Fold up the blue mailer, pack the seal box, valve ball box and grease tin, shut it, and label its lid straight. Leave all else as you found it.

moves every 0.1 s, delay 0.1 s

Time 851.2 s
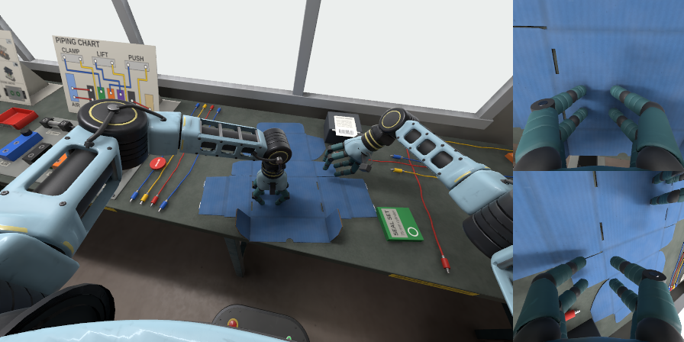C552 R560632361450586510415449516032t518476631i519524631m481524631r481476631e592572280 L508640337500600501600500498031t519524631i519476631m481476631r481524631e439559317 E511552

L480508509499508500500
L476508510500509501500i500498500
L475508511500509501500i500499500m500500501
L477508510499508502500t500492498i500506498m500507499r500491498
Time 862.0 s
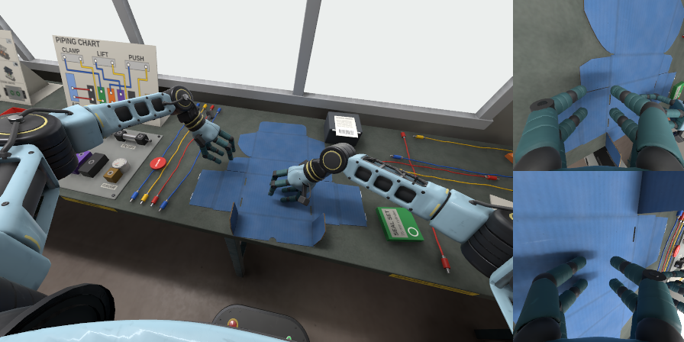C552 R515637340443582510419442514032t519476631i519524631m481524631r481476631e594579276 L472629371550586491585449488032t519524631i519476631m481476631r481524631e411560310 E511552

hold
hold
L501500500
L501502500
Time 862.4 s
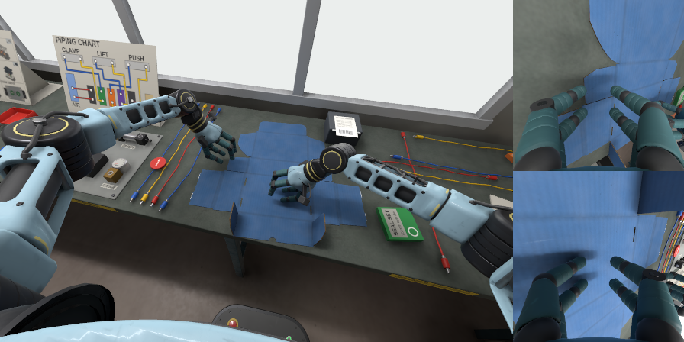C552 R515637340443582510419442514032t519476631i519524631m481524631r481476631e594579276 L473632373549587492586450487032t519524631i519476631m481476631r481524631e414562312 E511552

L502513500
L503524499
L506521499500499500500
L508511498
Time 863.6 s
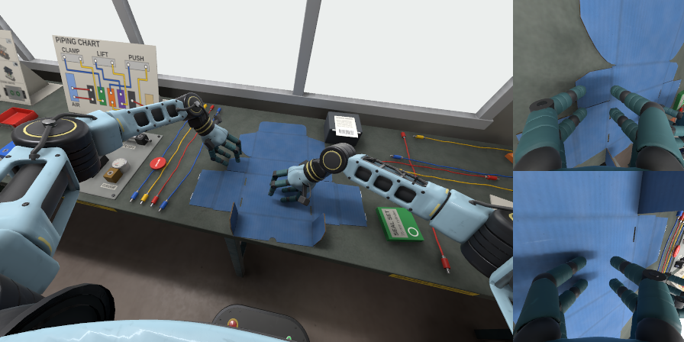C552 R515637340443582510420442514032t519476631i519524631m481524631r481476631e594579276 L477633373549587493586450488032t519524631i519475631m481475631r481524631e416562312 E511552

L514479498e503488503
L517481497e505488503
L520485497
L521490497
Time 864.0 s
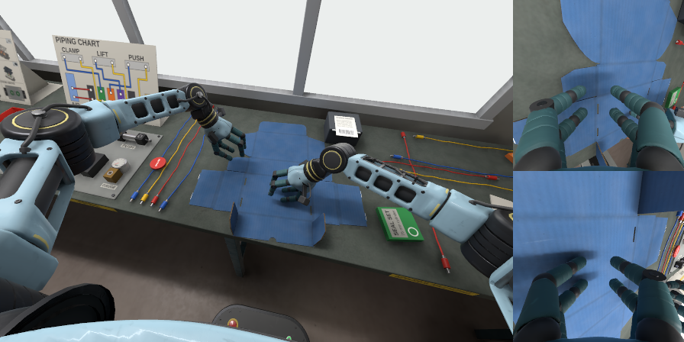C552 R515637340443582510420442514032t519476631i519524631m481524631r481476631e594579276 L482625372549587493586450488032t519524631i519475631m481476631r481524631e416558313 E511552

L522496497
L523500497
L527504497
L529506496
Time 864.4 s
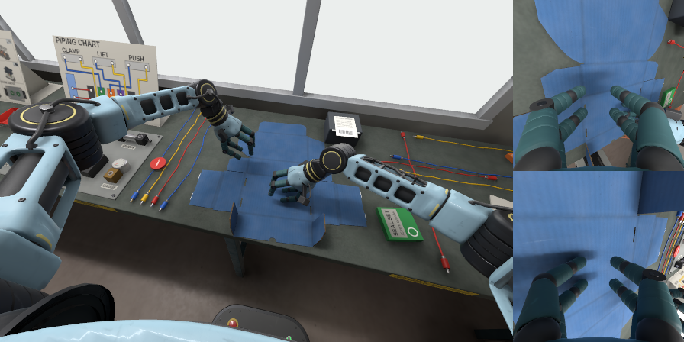C552 R515638340443582510420442514032t519476631i519524631m481524631r481476631e594579276 L490623371549587493586450488032t519524631i519475631m481476631r481524631e420557314 E511552

L530509495
L529512495
L526517496
L523520497
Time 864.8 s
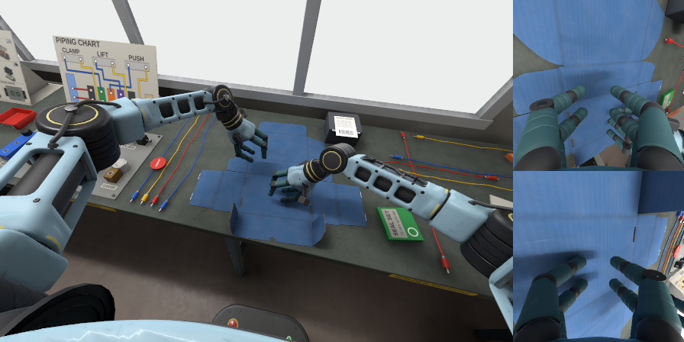C552 R515638340443582510420442514032t519476631i519524631m481524631r481476631e594579276 L500626370549587493586450488032t519524631i519475631m481476631r481524631e427559316 E511552

L517523498
L511523499
L505516499
R500504499t499488502r500490503 L500505499
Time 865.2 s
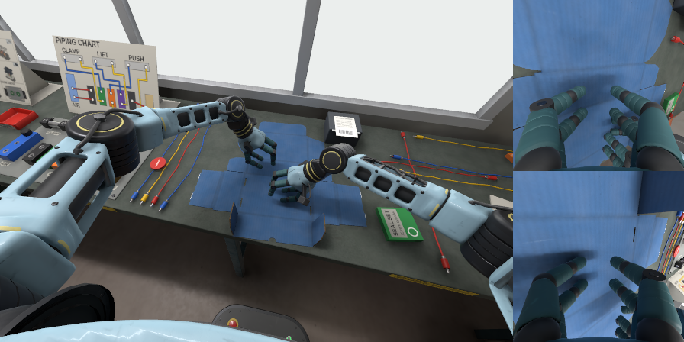C552 R515638340443582510420442514032t519476631i519524631m481524631r481476631e594579276 L507634369549587492586450488032t519524631i519475631m481476631r481524631e434564316 E511552

R501492499 L488486501
R504479500 L476470503
R516473505500499499500 L465462504
R529474511500499498500t501504499r500504499 L459462503
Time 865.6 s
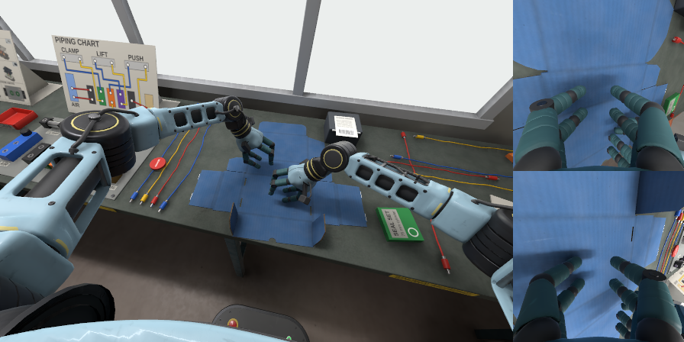C552 R515635339443582510419442514041t518467633i519524631m481524631r481469633e595578275 L503631369549587493586450488032t519524631i519475631m481476631r481524631e429562315 E511552

R543482516500498497500t501510499r500508498 L460461503
R552488521500499497500t501510499 L467462500e477479494
R557492524499499497500t500506499r500505498 L492475485499501499500e482485494
R559493525499499497500e500489505 L518492466499501497500
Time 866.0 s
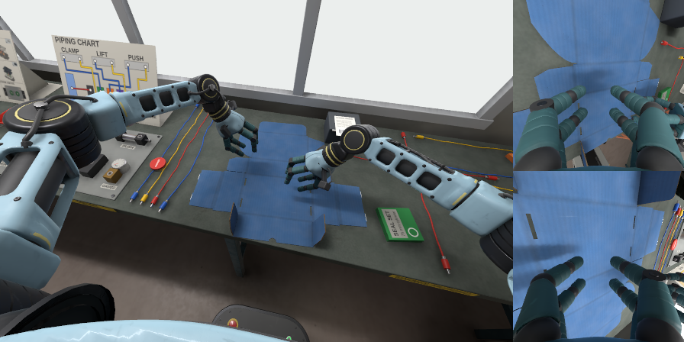C552 R530628345446583509418445513034t519473632i519524631m481524631r481473632e598574274 L490618370550587494586450488032t519524631i519475631m481476631r481524631e418555313 E511552

R558494524500498496500 L535504453499501496500
R556497524500499496500 L540508450499500496500
R550511524500499497500 L539510450499500496500
R541523523 L536513452499500496500
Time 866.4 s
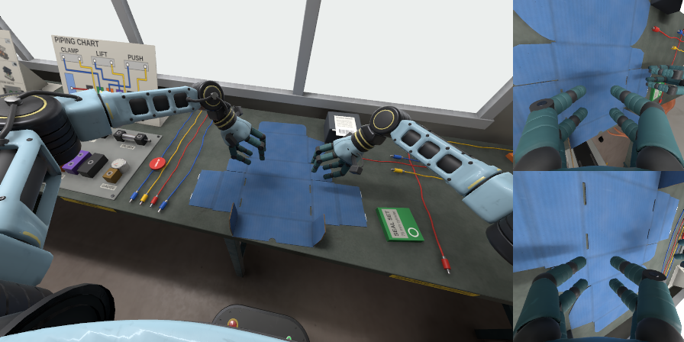C552 R548625353448585507416448512032t519476631i519524631m481524631r481476631e598570276 L497616359552585493584447488032t519524631i519475631m481476631r481524631e413552311 E511552

R525521516 L526523460499500496500
R510512507 L516533468
R502503501 L507540476
L502541482
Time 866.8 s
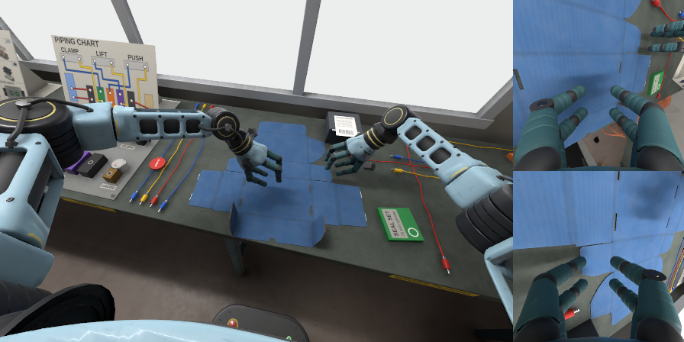C552 R562632360449586506415449511032t519476631i519524631m481524631r481476631e589571281 L509624342556582493582443489032t519524631i519475631m481476631r481524631e414555311 E511552

L499534489
L499525495
L499513498
hold
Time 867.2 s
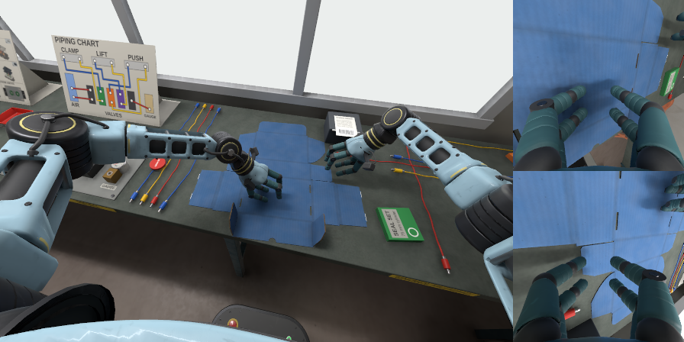C552 R562632361450586507415449512032t519476631i519524631m481524631r481476631e590571281 L510637338557582492581443489032t519524631i519475631m481476631r481524631e415561311 E511552

Li500498501m500497501
Li500497502m500496501
Li500496502m500495501
R500501498 Li500495502m500494502
R500506499 Li500494502m500493502
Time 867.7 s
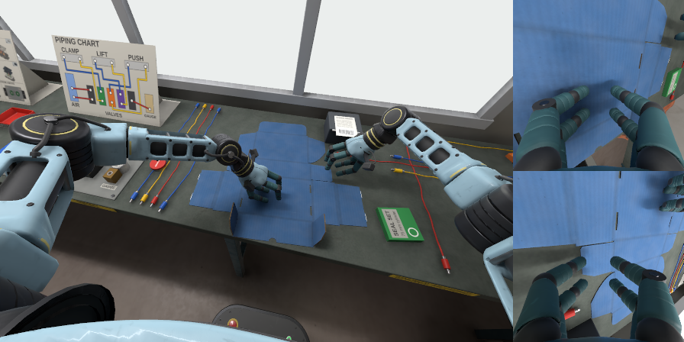C552 R562632361450586507415449512032t519476631i519524631m481524631r481476631e590571281 L509638338556582493581443489028t519524631i519479630m481480630r481524631e415561312 E511552

R500513499 Li500493502m500492502
R500518499 Li500493502m500492502
R499518499 Li500492502m500491502
R496512499
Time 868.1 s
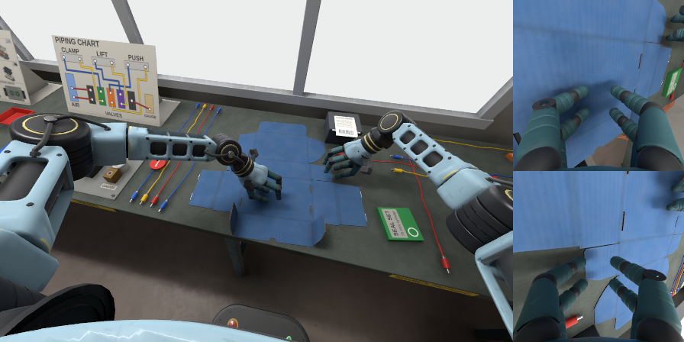C552 R562636361450586507415449511032t519476631i519524631m481524631r481476631e588573282 L509638338556582493581443489029t519524631i519479630m481479630r481524631e415561312 E511552

R492505500 Li500491502m500490502
R490503500 Lm500490502
R490502500 Li500491502m500490502
R491501500 L500504499i500491502m500489502
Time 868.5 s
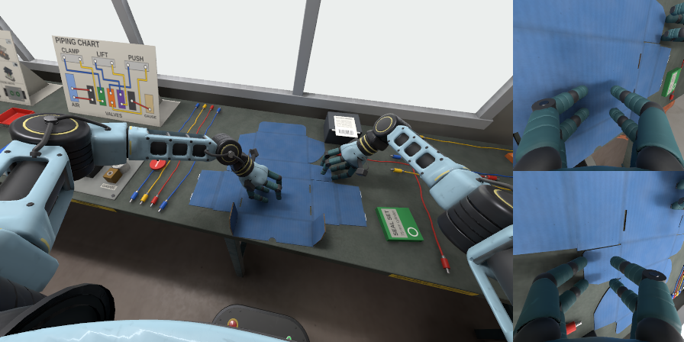C552 R560639362450586507414450512031t519477631i519524631m481524631r481477630e585574283 L510638338557582493581443488030t519524631i519478631m481478631r481524631e415561312 E511552

R491500500t500499501r500499501 Li500491502
R493496500 Li500491502m500489502
R494490499 Li500490502
R494485499 Lm500489502
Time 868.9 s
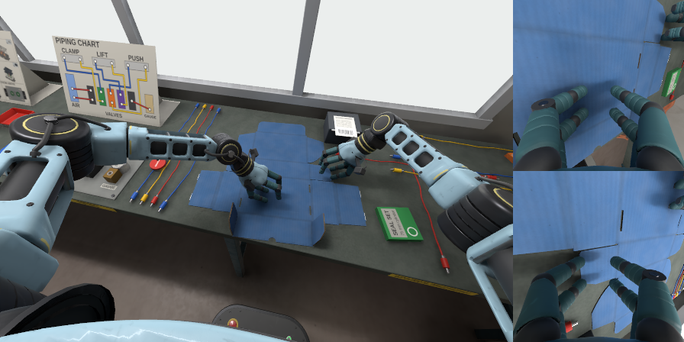C552 R559638362451587507414450512034t518473632i519524631m481524631r481473632e585573284 L509638338556582493582443489030t519524631i519477631m481477631r481524631e415561312 E511552

R493480500t500503499r500504500
R490478500t500505499 Lm500488502
R487477501r500506499
R486478501r500503499e503489502 Li500490502m500488502
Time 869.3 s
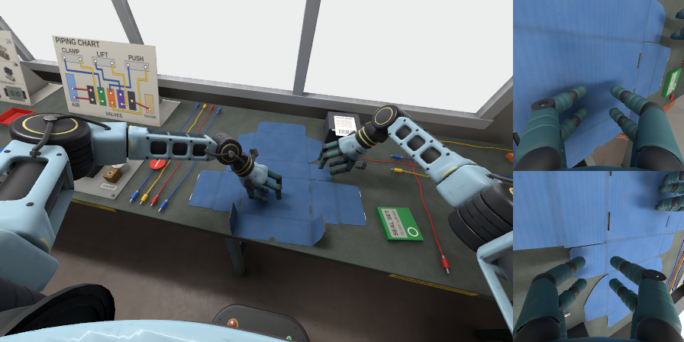C552 R556631362450587507414450511032t518476631i519524631m481524631r481475632e588572283 L510638338556582493582443489031t519524631i519477631m481477631r481524631e415561312 E511552

R484480501t500500499r500500499 Li500489502e503502501
R481485502t500499500
R479489502r500499500 Lm500487502
R478496502
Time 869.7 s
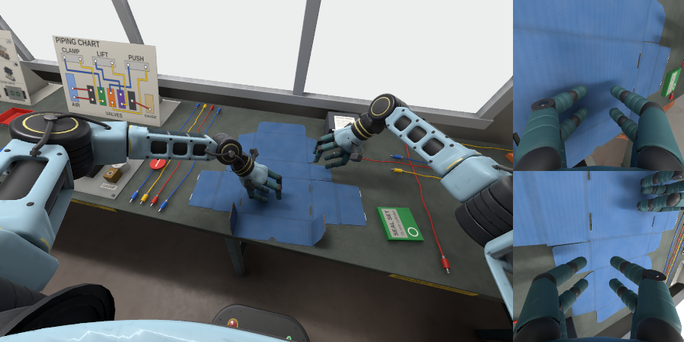C552 R551625363450586507414450512031t518477631i519524631m481524631r481476631e589568283 L510638338556582493581443489031t519524631i519477631m481477631r481524631e415561312 E511552

R477500502 Li500488502
R474504503
R471506504 Lm500486502
R470509504
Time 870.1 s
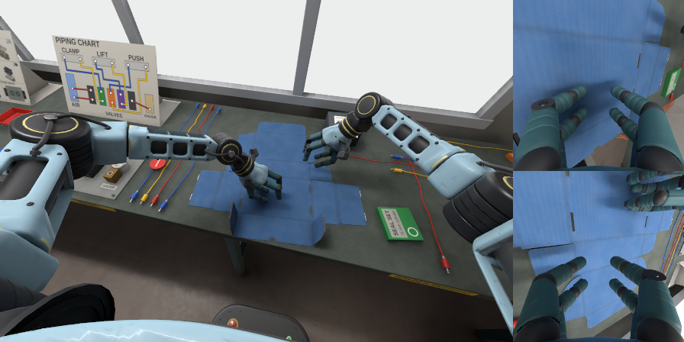C552 R541624364450586507414450511032t518476631i519524631m481524631r481476631e585568285 L510638338556582493581443489031t519524631i519477631m481477631r481524631e416561312 E511552

R471512503 Li500488502
R474516502
R478520502 Lm500486502
R484523502 Li500487502
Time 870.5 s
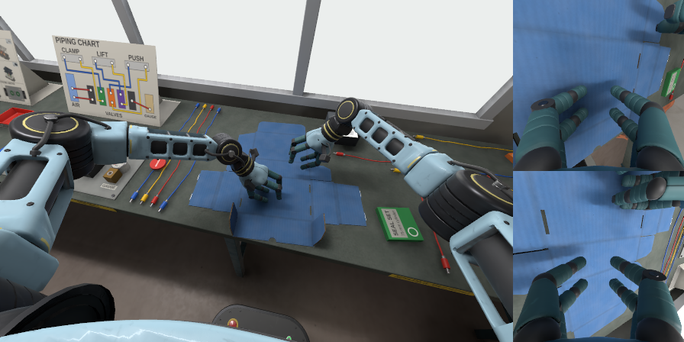C552 R531629365450586506415449512032t518476631i519524631m481524631r481476631e577570288 L510638338556582493581443489031t519524631i519477631m481477631r481524631e416561312 E511552

R490523501 Lm500485502
R495515500
R500504499
R512485498
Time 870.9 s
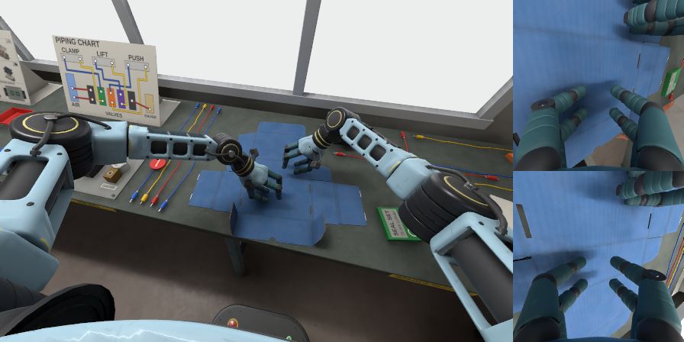C552 R528636366450586506415449512032t518476631i519524631m481524631r481476631e571573289 L510638338557582493581443489031t519524631i519477631m481477631r481524631e416561312 E511552

R526468496 Li500487502
R539461495e537484493
R544461493e537482491
R541463489 Lm500484502
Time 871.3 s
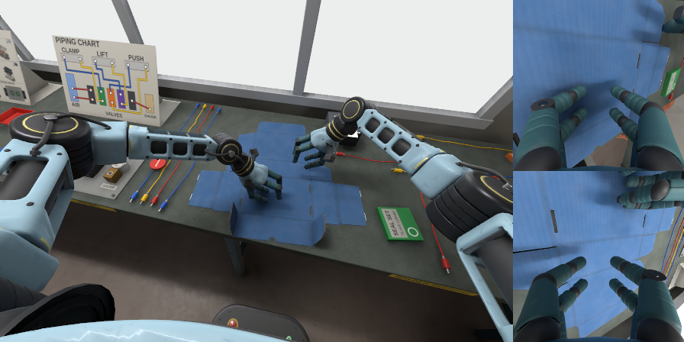C552 R537626365450586507414450512032t518476631i519524631m481524631r481476631e580570287 L510637338557582493581443489031t519524631i519476631m481477631r481524631e416561312 E511552

R534465483 Li500487502
R524476469
R517490454
R513500444 Li500486502
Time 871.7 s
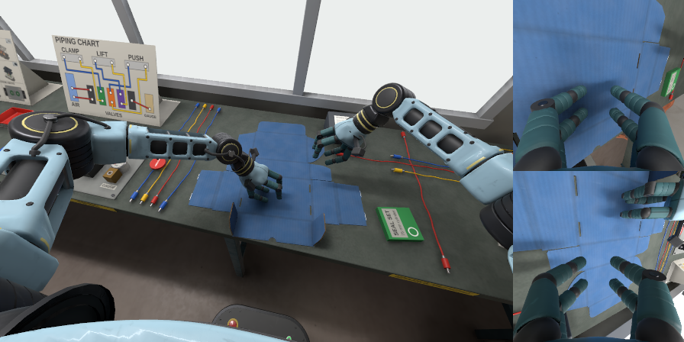C552 R549615357450586508414450512032t518476631i519524631m481524631r481476631e594565280 L510637338557582493581443489031t519524631i519476631m481476631r481524631e416560312 E511552

R512503440
R511504440e537498455
R509504440e532495455 Li500487502
R503504441e527495455
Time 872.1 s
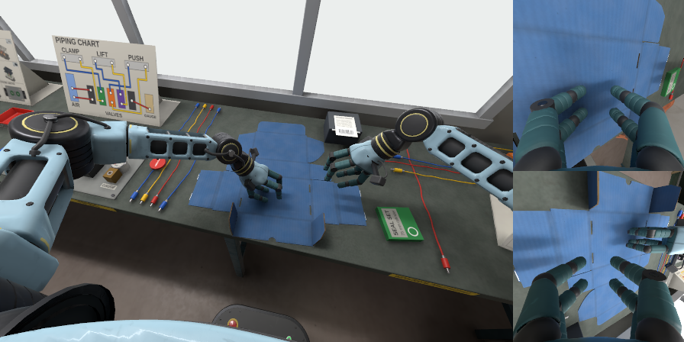C552 R553616336450586508414450511032t518476631i519524631m481524631r481476631e611566264 L510637338557582493581443489032t519524631i519476631m481476631r481524631e415561312 E511552

R496504441e521495459
R489504442e517494462
R484504445
R487503462
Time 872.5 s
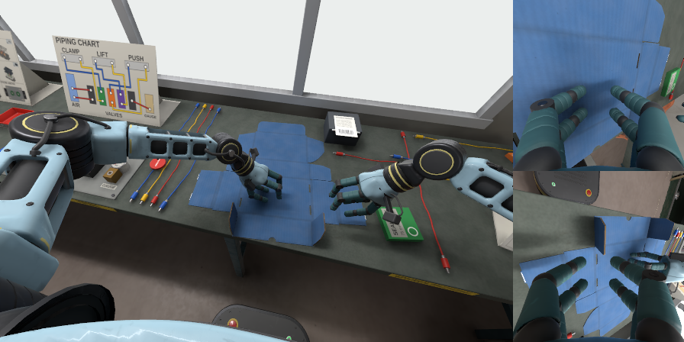C552 R551617315450586508414450512032t518476631i519524631m481524631r481476631e619564248 L510637338557582493581443489032t519524631i519476631m481476631r481524631e415561313 E511552

Lm500485503
hold
hold
R499500500 Li500488502m500485502
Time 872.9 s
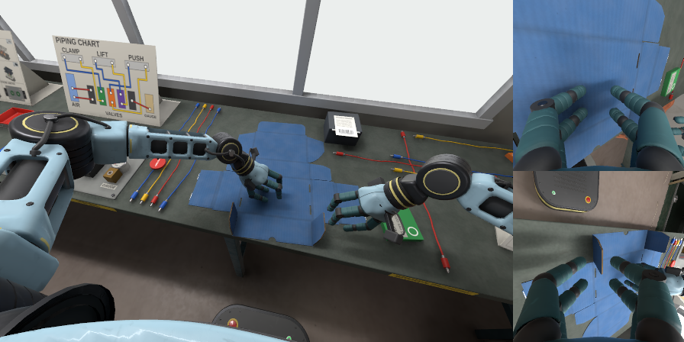C552 R549618308450586507415449512032t518476631i519524631m481524631r481476631e621563242 L510637338556582493581443489032t519524631i519475631m481476631r481524631e415561313 E511552

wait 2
R499500501
R498500501
R498500501
Li500489502
